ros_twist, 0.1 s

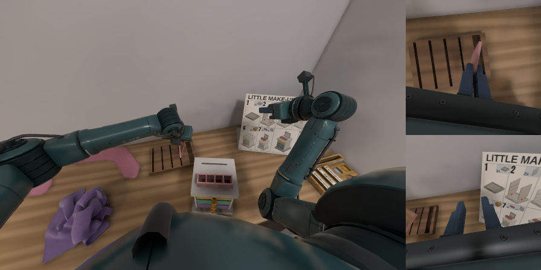R 464 -363 305, 84 6 -55, 7 -100 0, 29. L 531 -37 163, 47 -14 -87, -34 -94 -3, 4. Base. Head -15 44. Camera 109 -21 588, 69 -19 -69, -26 -97 0

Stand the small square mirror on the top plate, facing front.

right_twist: {linear: {x: 0.000, y: 0.000, z: 0.000}, angular: {x: 0.00, y: 0.00, z: 0.00}}
right_gripper: {position: 0.029}
left_twist: {linear: {x: -0.142, y: -0.079, z: 0.160}, angular: {x: 0.18, y: 0.31, z: -1.48}}
left_gripper: {position: 0.000}
cmd_vel: {linear: {x: 0.000, y: 0.000}, angular: {z: 0.00}}
head: {pan: 0.00, tilt: 0.00}
